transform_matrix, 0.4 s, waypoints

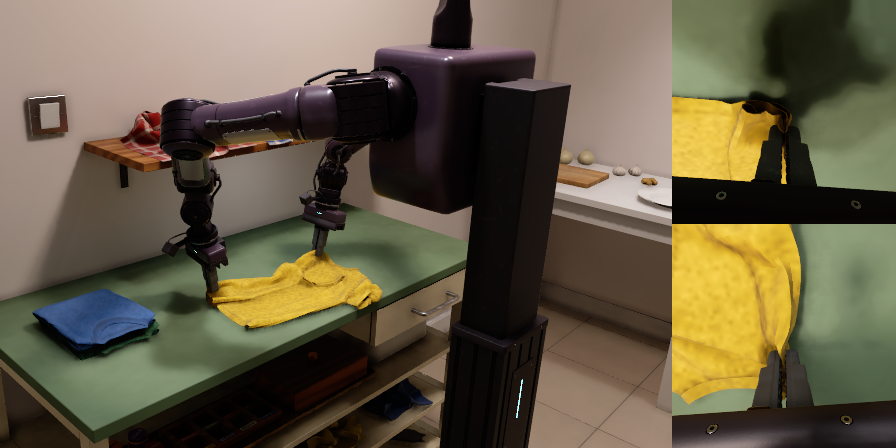R 536 -177 820, 2 21 -98, 99 10 4, 4. L 545 165 819, 5 -21 -98, 99 -11 7, 4. Base. Camera -639 1050 1492, 63 -70 -33, -73 -68 4
right matrix: -0.104 0.994 0.019 0.536 0.972 0.097 0.214 -0.177 0.211 0.041 -0.977 0.820; gripper: 0.004
left matrix: 0.122 0.991 0.046 0.545 0.972 -0.110 -0.208 0.165 -0.202 0.070 -0.977 0.819; gripper: 0.004
base: 0.000 0.000 0.000

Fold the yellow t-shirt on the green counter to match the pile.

right matrix: -0.103 0.995 0.018 0.527 0.971 0.097 0.217 -0.180 0.214 0.040 -0.976 0.855; gripper: 0.000
left matrix: 0.120 0.992 0.042 0.533 0.971 -0.109 -0.211 0.172 -0.205 0.067 -0.977 0.854; gripper: 0.001
